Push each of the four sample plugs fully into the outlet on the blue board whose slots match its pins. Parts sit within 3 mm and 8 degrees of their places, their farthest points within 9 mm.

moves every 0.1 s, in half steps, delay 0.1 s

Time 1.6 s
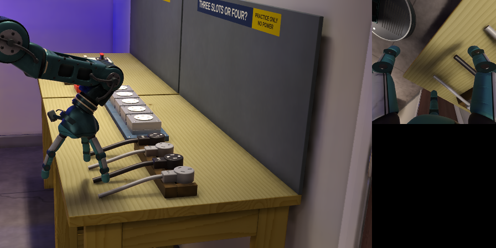C517 R446628558500600500588500547148t500416653i573542653m427542653e412545530

hold
R504496504502496498500t500506500i495497500m505497500
R513490511504488496500t500512500i490494500m510494500
R524484516505478491500t500511500i490494500m510494500
R534478519507472487500t500509500i491495500m509495500
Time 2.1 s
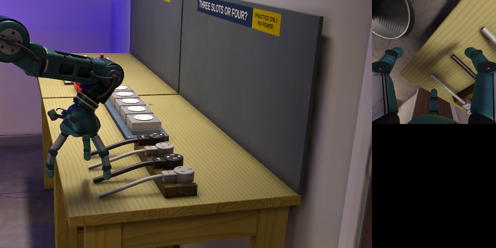C517 R450625560505600503582494557128t500428653i562536653m438536653e412544531

R537480510507468487500t500506500i491495500m509495500
R542482498507468487500t500505500i491495500m509495500
R546488479505468489500t500505500i491495500m509495500
R549492463501466492500t500507500i491495500m509495500
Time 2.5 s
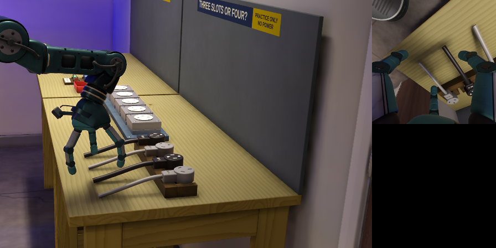C517 R458622559511599509567486573109t500434653i553531653m447531653e412545530

R549492449497466494500t500508500i491495500m509495500
R546492437496466496500t500508500i490494500m510494500
R543490425494466499500t500508500i490494500m510494500
R540486418492466501500t500508500i491495500m509495500
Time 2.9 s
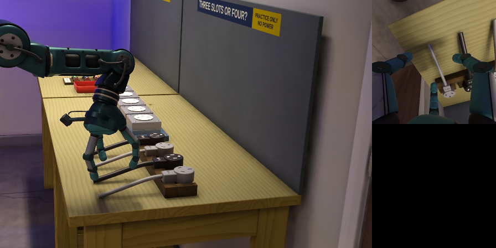C517 R469619544510599509543487590082t500445653i541523653m459523653e414547523

R535482412490466503500t500508500i496497500m504497500
R529478409488466505500t500509500i497498500m503498500
R521474405489468507500t500501499i497498499m503498499
R515468406491468509500t500509498i486492496m514492496
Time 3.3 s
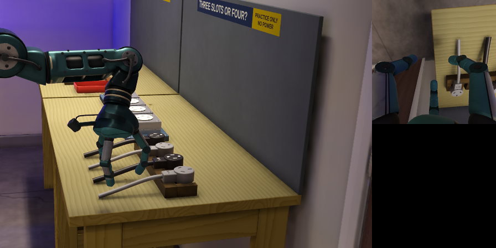C517 R475615526505600504522495597071t500453653i537521653m463521653e415551515

R506468417493472507500t500503500i500500499m500500499
R502472436492480505500t500506500i496498500m503498500
R498482460494488505500t500501501i507504502m493504502
hold
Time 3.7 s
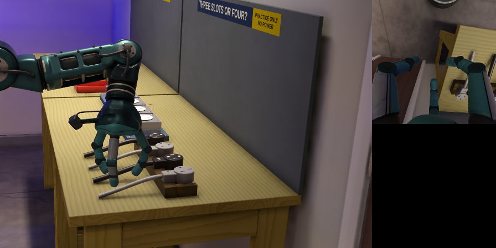C517 R476609511500600500506500600061t500458652i532519652m467519652e414555508

hold
hold
R500500500
B501500503
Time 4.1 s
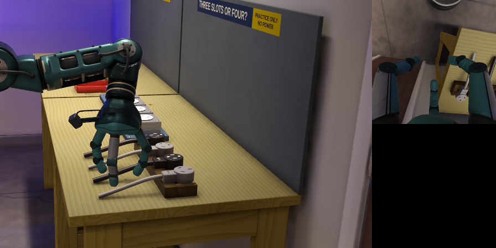C517 R475609511500600500506500600067t500458653i536521653m464521653e414555508

B503500509
B506500519
B509500529
R501502506 B511500537
